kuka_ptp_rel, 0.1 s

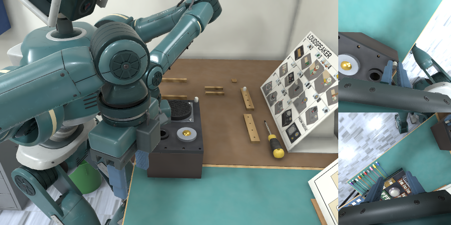R joints 143 60 -114 103 -60 106 45, 382 -312 308, 0 1 -100, 5 100 1, 56. L joints 117 5 -102 116 -69 70 49, 278 -44 130, 0 0 -100, -82 -58 0, 13. Torso joints 320. Base. Camera 559 -591 656, -31 76 -57, 93 38 0

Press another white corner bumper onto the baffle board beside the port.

L: GRIP(0.0)
